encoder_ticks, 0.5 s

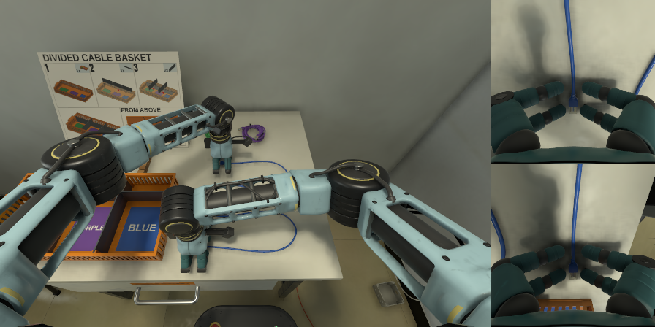R joints 66 -4 -97 92 65 -86 -82, 299 117 752, 0 0 -100, -100 0 0, 19, tips 19 -17 109, 19 18 108, -19 18 109, -19 -18 109. L joints 74 10 -90 52 -101 78 -136, 570 72 753, 0 0 -100, -100 -1 0, 20, tips 19 18 109, 19 -19 109, -19 -18 109, -19 18 109. Torso joints 630. Base. Head 0 52. Camera 128 1 1323, 62 0 -79, 0 -100 0
2796,1998,948,3092,2793,1065,1119,19,19,-17,109,19,18,108,-19,18,109,-19,-18,109,2889,2161,1023,2645,896,2936,502,20,19,18,109,19,-19,109,-19,-18,109,-19,18,109,630,0,0,2048,2047,2636

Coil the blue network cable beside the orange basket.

2795,1997,948,3091,2793,1065,1118,4,19,-9,109,19,10,109,-19,9,109,-19,-9,109,2887,2160,1023,2641,896,2935,500,2,19,8,109,19,-9,109,-19,-8,109,-19,8,109,630,0,0,2048,2047,2636
